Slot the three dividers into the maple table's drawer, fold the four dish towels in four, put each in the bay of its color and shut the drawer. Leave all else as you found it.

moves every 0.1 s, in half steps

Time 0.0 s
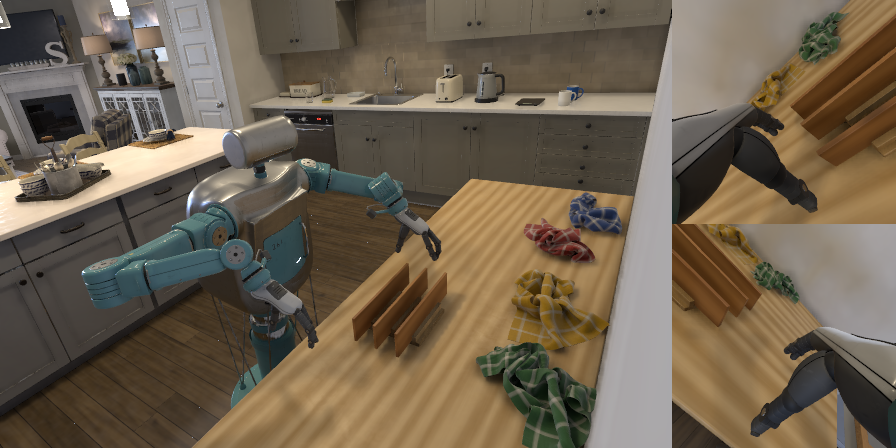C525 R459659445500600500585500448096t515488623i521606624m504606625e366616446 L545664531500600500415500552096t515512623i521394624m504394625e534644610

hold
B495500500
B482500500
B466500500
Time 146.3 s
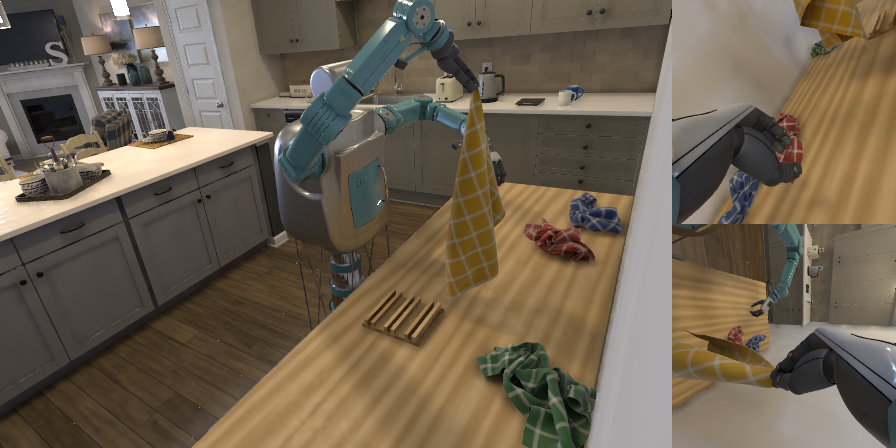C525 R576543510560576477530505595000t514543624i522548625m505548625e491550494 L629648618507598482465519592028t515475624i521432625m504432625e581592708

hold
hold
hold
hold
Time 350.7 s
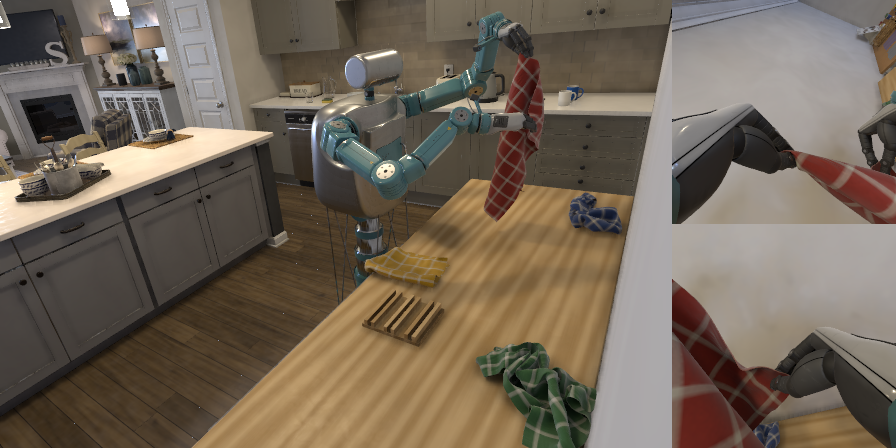C525 R641589576581541541553477419000t515539625i520553626m505550627e530611552 L644540602535573441510559580000t514463626i517449626m503452626e633572697

R483486475474500511500 L516512501498486502500
R483482475474500511500 L515512501498486502500
R485480476473500509500 L515512501499486504500
R488480478473500509500 L516512501497486505500
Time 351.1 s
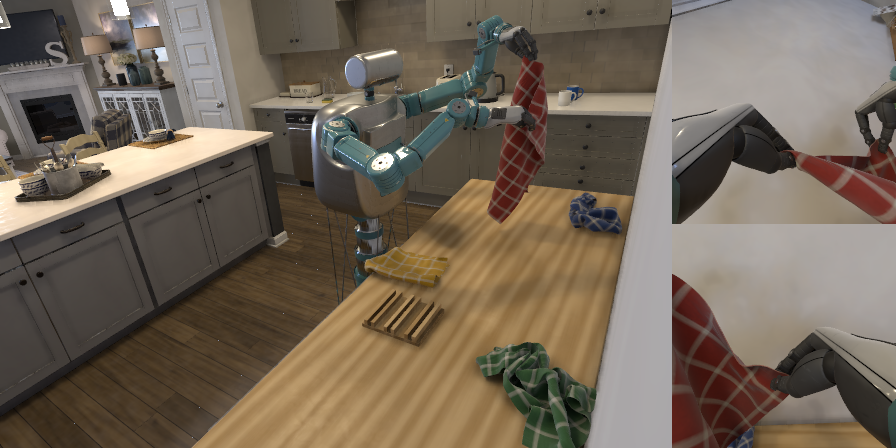C525 R637586570578554532556465424000t515539625i520553626m505550627e527604549 L648543603539573445500560580000t514463626i517449626m503452626e633573698

R488476480475498509500 L516514501497486505500
R488474480475498509500 L516514501499486504500
R488474480473500509500 L516512501498486502500
R488474482473500509500e490460492 L515512501498486502500
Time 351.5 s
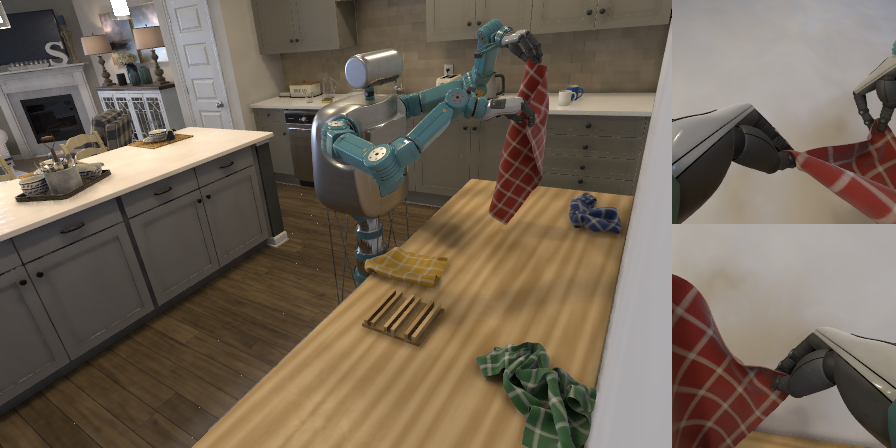C525 R635582566573565521559455433000t515539625i520553626m505550627e526597547 L651546603543574447490561578000t514463625i517449626m503452626e634575699

R489472484473500509500 L515512501499486504500
R488472482473500509500 L516512501499486504500
R491472483473500509500 L515514501498486502500
R491472485473500509500 L513514502498484502500
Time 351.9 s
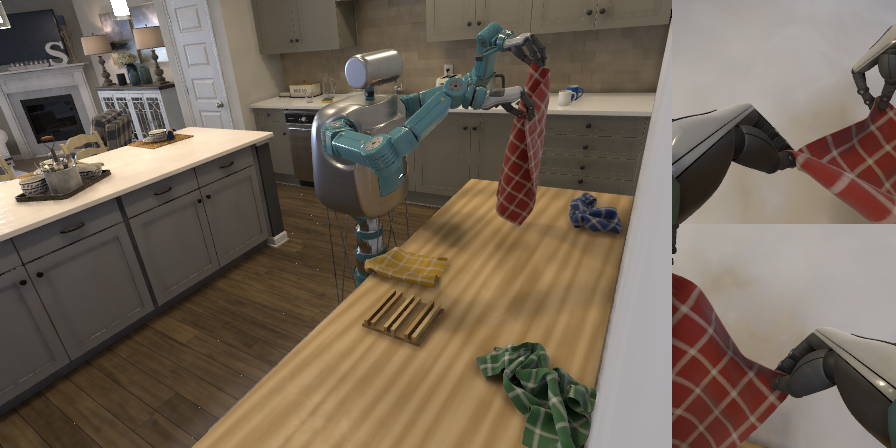C525 R632576561569572507562447442000t515539625i520553626m505550627e524589546 L655548603546574451481562576000t514463625i517449626m503452626e634576699

R491470487473500509500 L512514500497484505500
R490470488473500509500 L512514500497486505500
R490472490473500509500 L510514500499486504500
R492470491473500509500 L508512500498486502500
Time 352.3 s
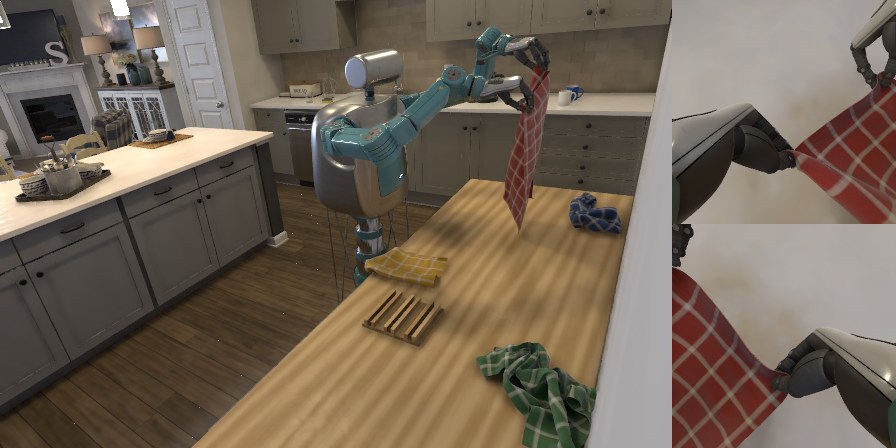C525 R630570558563577492566441454000t515539625i520553626m505550627e524583546 L658552603549575455470562572000t514463625i517449626m503452626e634577698

R493470493473498509500 L506514499498486502500
R493470495475498509500 L506514499499486504500e499500496
R493470495475500509500 L506514499499486504500e499500496
R493470495473500509500e500464508 L506514499498486502500e499502494
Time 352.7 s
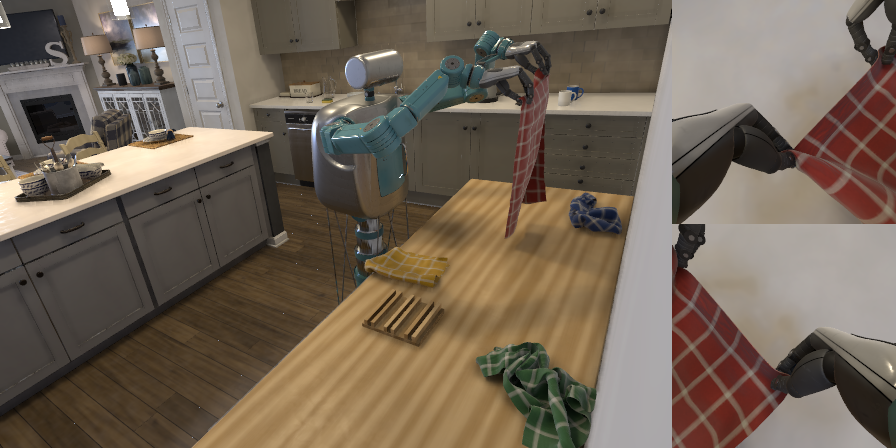C525 R628564556558578478570438466000t515539625i520553626m505550627e525577548 L659555603551576459462563568000t514463625i517449626m503452626e634577697

R493472497473500509500 L506514499499486504500e499500492
R493472497477500508500 L504512499499488504500
R493482497483500505500 L504510499498490502500
R495486497489500504500 L502506500
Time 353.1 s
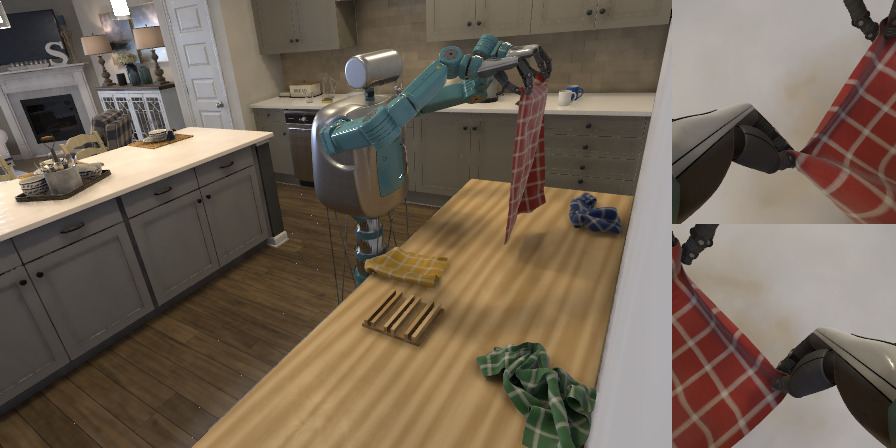C525 R627558555554577466574437476000t515540625i520553626m505550627e525571549 L660557603552577463455562564000t514463626i517449626m503452626e633578696

L502504502500496500500
hold
hold
hold
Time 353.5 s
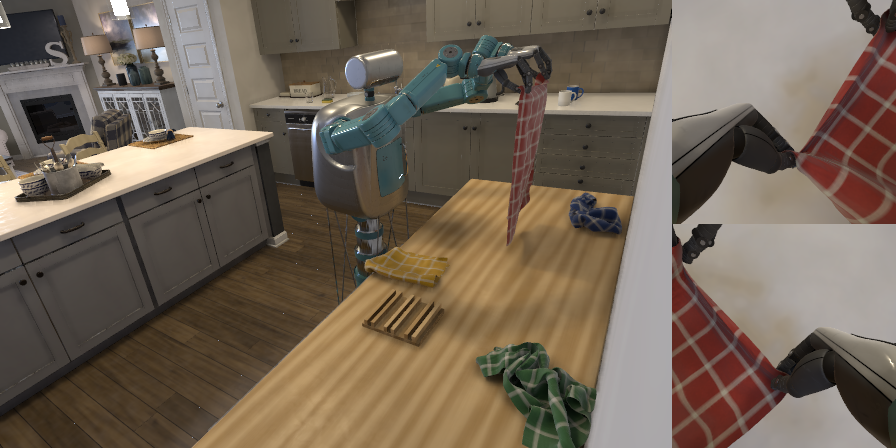C525 R626557555553577463575438478000t515540625i520553626m505550627e525571550 L660558603553576464453562563000t514463626i517449626m503452626e633578696

hold
hold
hold
hold
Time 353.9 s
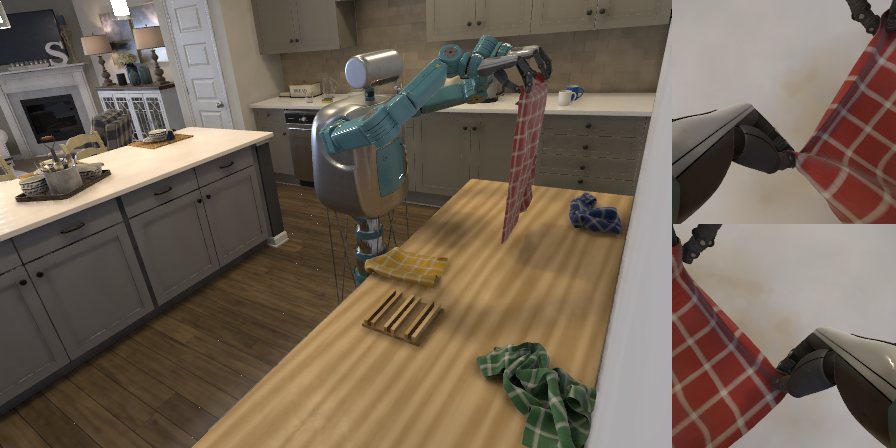C525 R626557555553577463575438478000t515540625i520553626m505550627e525571550 L660558603553576464453562563000t514463626i517449626m503452626e633578695

hold
hold
hold
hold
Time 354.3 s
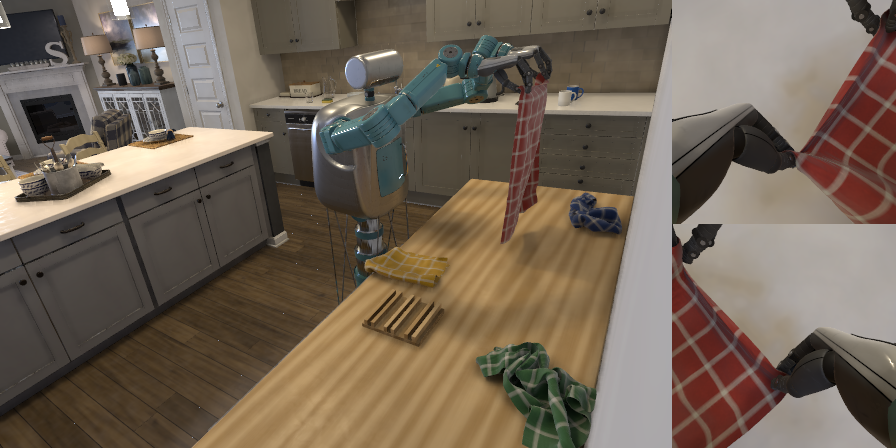C525 R626557555553577463575438478000t515540625i520553626m505550627e525571550 L660558603553576464453562563000t514463626i517449626m503452626e633578695

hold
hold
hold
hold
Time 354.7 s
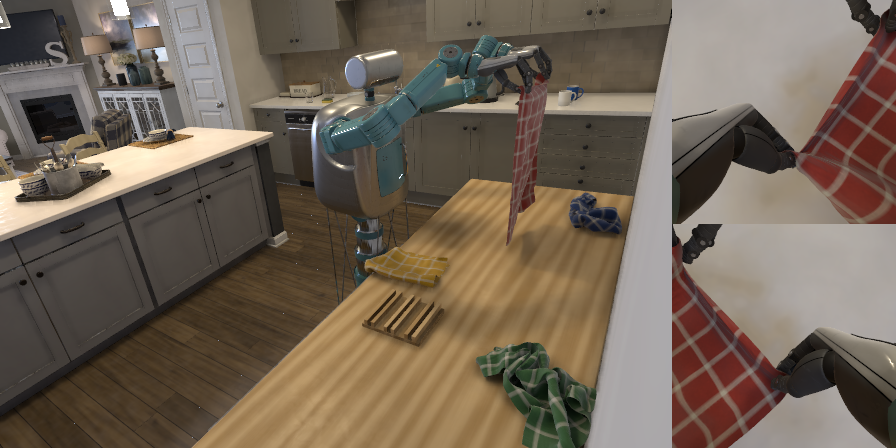C525 R626557555553577463575438478000t515540625i520553626m505550627e525571550 L660558603553576464453562563000t514463626i517449626m503452626e633578695

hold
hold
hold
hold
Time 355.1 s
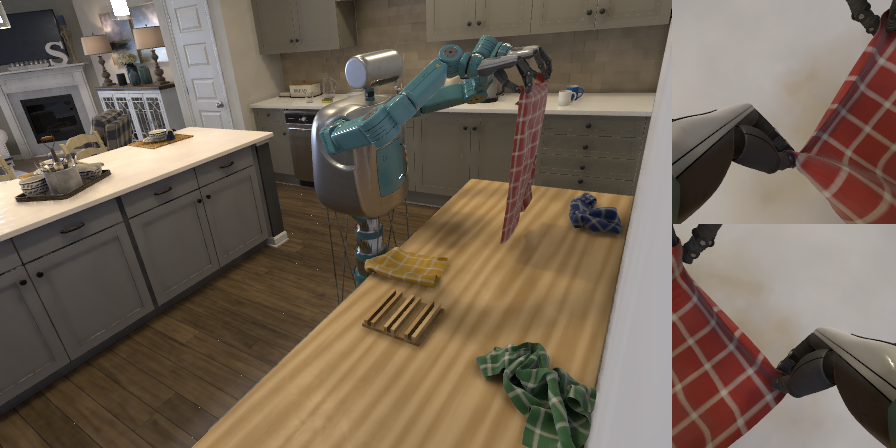C525 R626557555553577463575438478000t515540625i520553626m505550627e525571550 L660558603553576464453562563000t514463626i517449626m503452626e633578695

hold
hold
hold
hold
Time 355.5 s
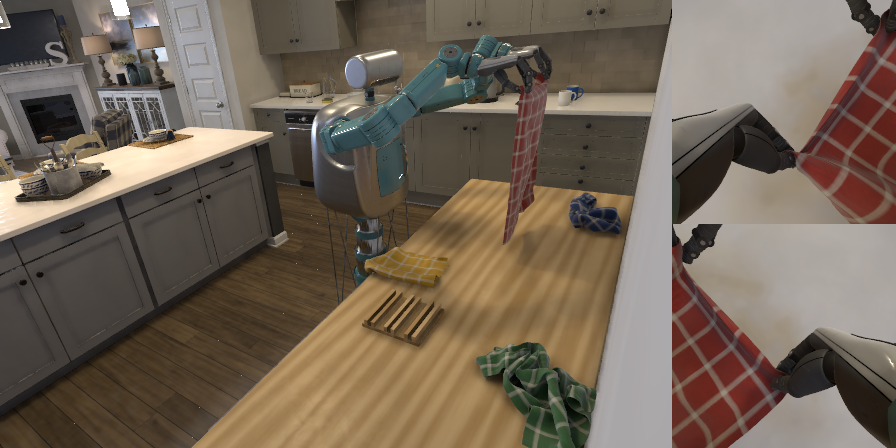C525 R626557555553577463575438478000t515540625i520553626m505550627e525571550 L660558603553576464453562563000t514463626i517449626m503452626e633578695

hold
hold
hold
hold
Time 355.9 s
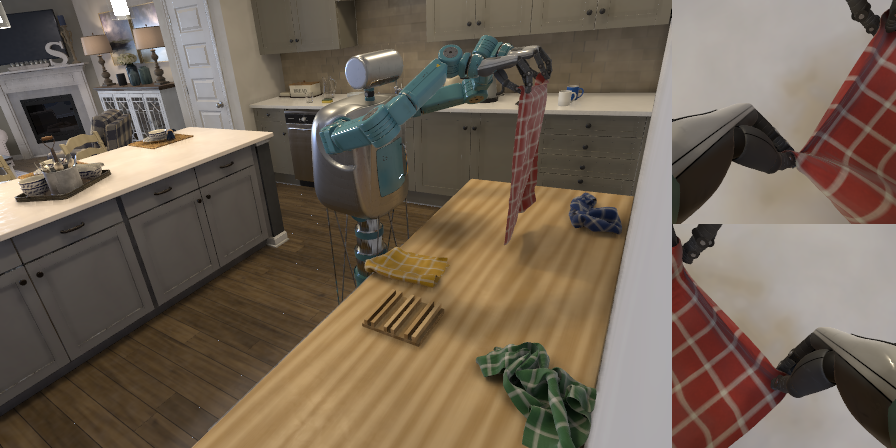C525 R626557555553577463575438478000t515540625i520553626m505550627e525571550 L660558603553576464453562563000t514463626i517449626m503452626e633578695

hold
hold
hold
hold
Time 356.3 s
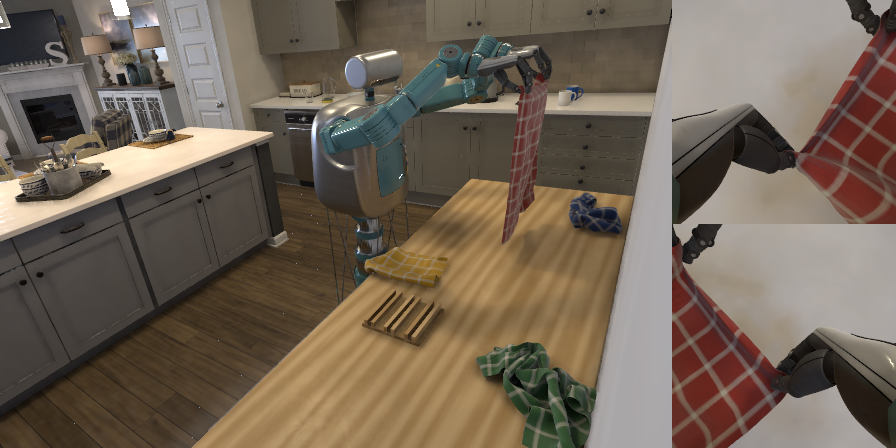C525 R626557555553577463575438478000t515540625i520553626m505550627e525571550 L660558603553576464453562563000t514463626i517449626m503452626e633578695

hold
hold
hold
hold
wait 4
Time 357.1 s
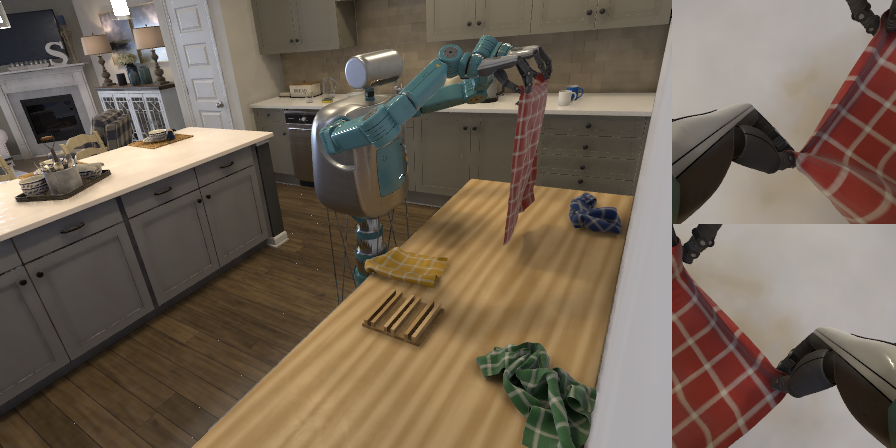C525 R626557555553577463575438478000t515540625i520553626m505550627e525571550 L660558603553576464453562563000t514463626i517449626m503452626e633578695

Lt503476491i503515494
Lt503480493i503512495m501507496
L502500502t501483494i500510496m501505497
L503500504t500485495i496507497
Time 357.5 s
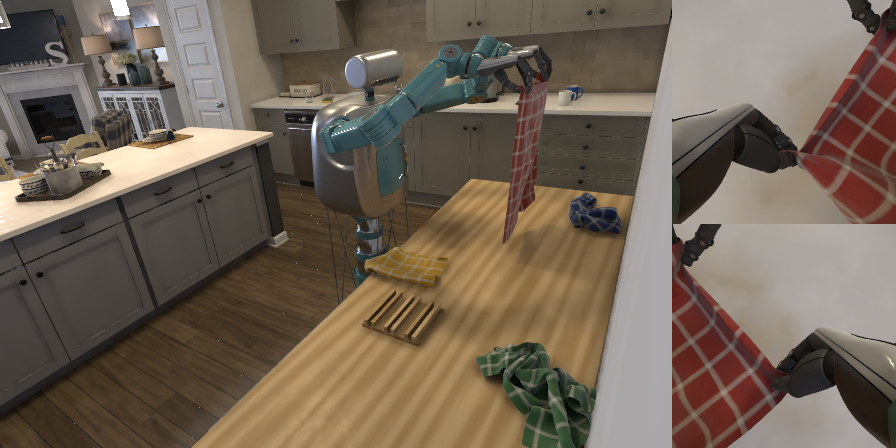C525 R626557555553577463575438478000t515540625i520553626m505550627e525571550 L660558603553576464453562563000t515461625i522449626m503452626e633578696

L505500507t501487496m501504498
L506500509t501488497i499507498
L506500509t501489497m501504498
R500500498 L506500509t501490497
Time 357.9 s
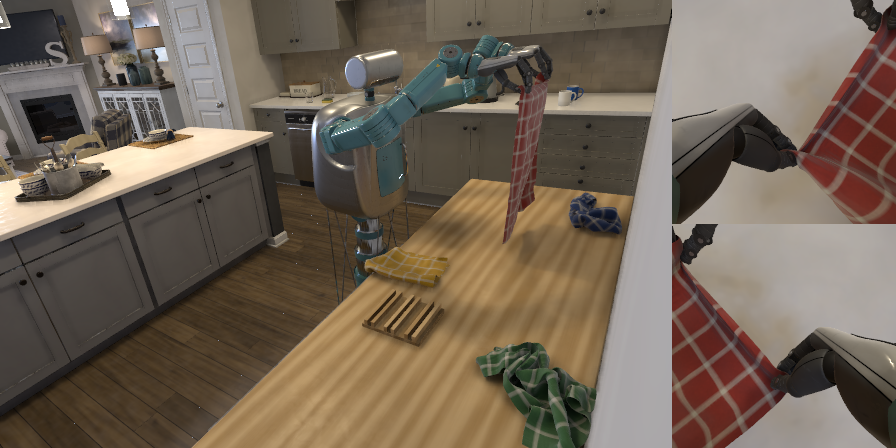C525 R627557555553577463575438478000t515540625i520553626m505550627e525571550 L661558605553576464453562563000t515461626i521448626m504451627e634578697

L506500509i499507498
L508500509
L508500511t500491497
L508500511
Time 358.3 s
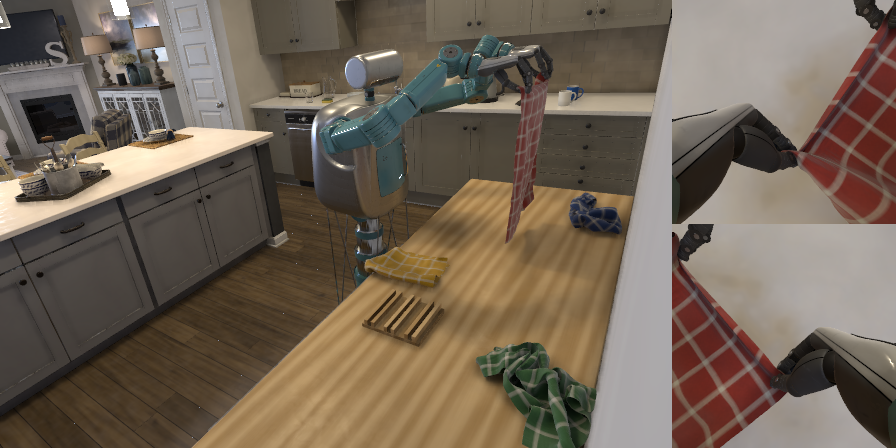C525 R627557555553577464575438478000t517541625i520553626m505549627e525571550 L662558606553576463453562563000t515462626i521449626m504451627e634578698

L508500511m500504498
hold
L505500507
hold
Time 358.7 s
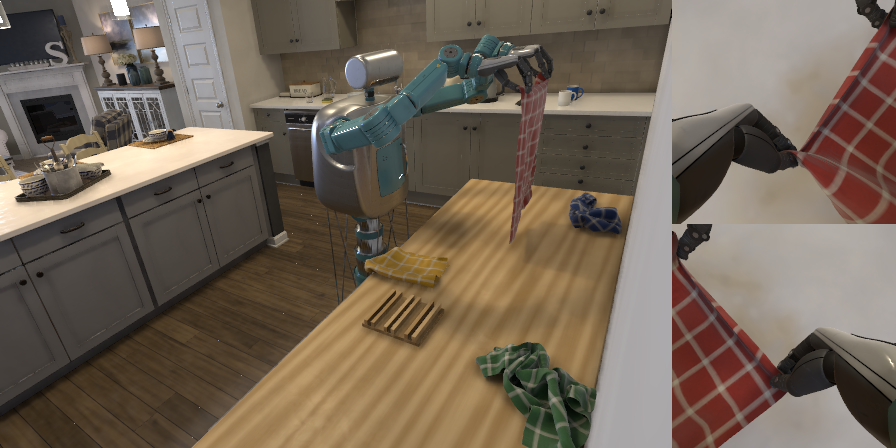C525 R627557556553577464575438478000t517541625i520553626m505549626e525571550 L663558607553576463453562563000t515463626i521449626m504451627e634579699

hold
hold
hold
hold
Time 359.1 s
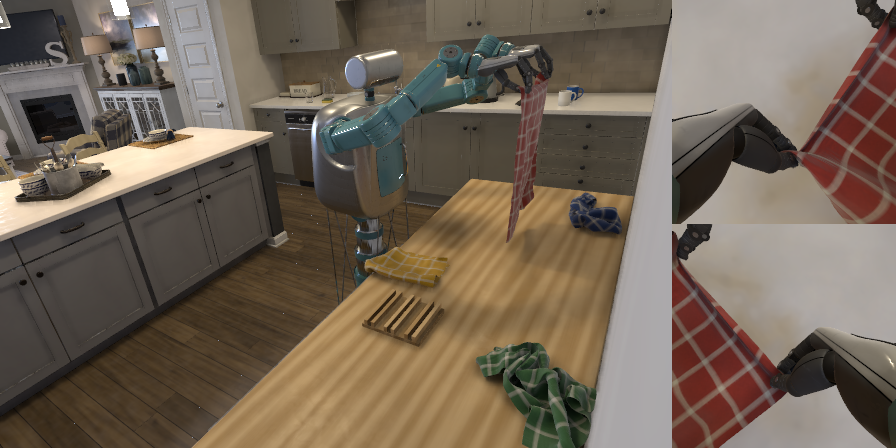C525 R627557556553577464575438478000t517541625i520553626m505549626e525571550 L663558607553576463453562563000t515463626i521449626m504451627e634579699

hold
hold
hold
hold
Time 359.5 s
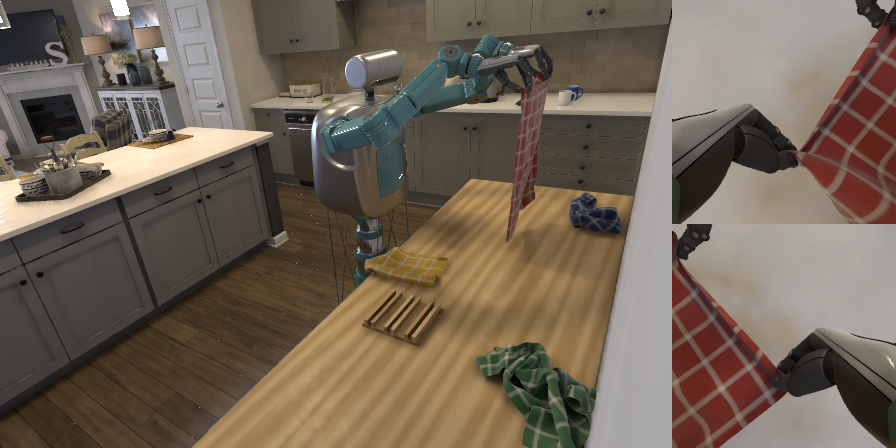C525 R627557556553577464575438478000t517541625i520553626m505549626e525571550 L663558607553576463453562563000t515463626i521449626m504451627e634579699

hold
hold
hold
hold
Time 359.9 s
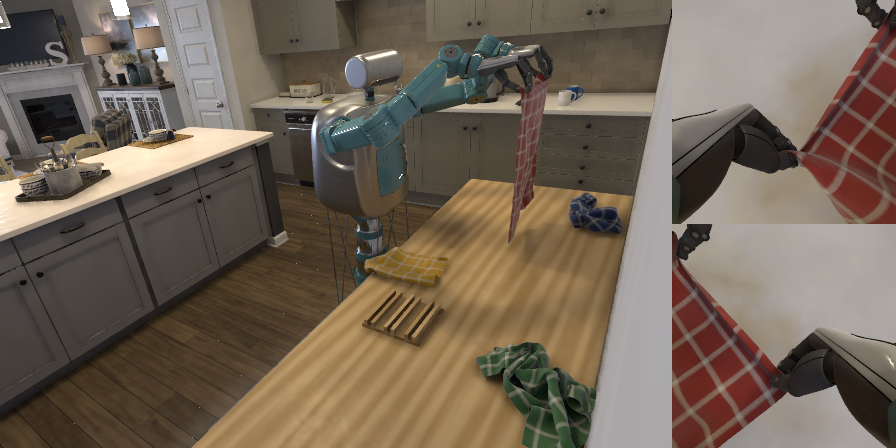C525 R627557556553577464575438478000t517541625i520553626m505549626e525571550 L663558607553576463453562563000t515463626i521449626m504451627e634579699

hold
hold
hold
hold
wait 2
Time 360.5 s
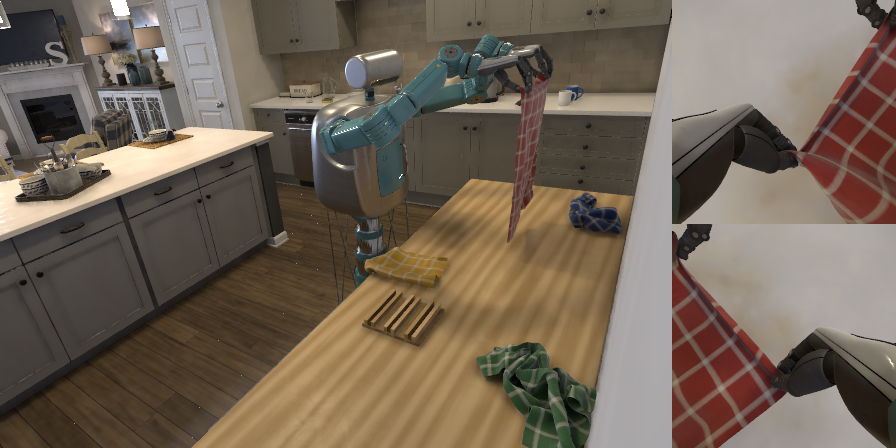C525 R627557556553577464575438478000t517541625i520553626m505549626e525571550 L663558607553576463453562563000t515463626i521449626m504451627e634579699

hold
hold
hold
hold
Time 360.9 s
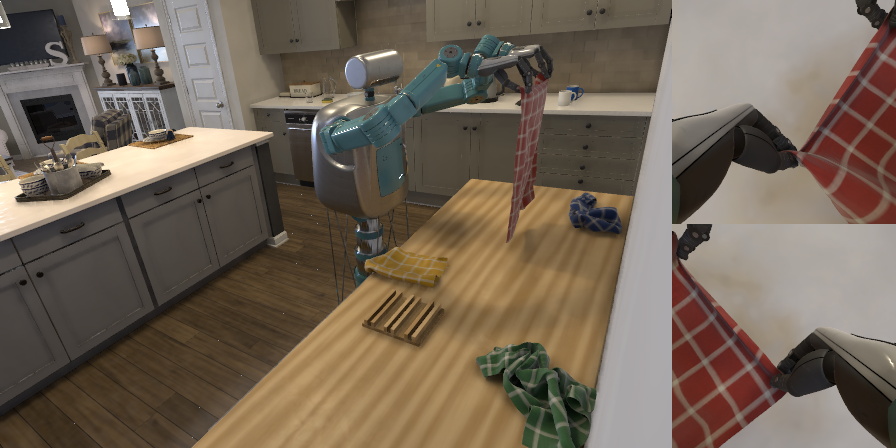C525 R627557556553577464575438478000t517541625i520553626m505549626e525571550 L663558607553576463453562563000t515463626i521449626m504451627e634579699

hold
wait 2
L505500505t501491497i500505498
L507500507t501491498
Lt500492498
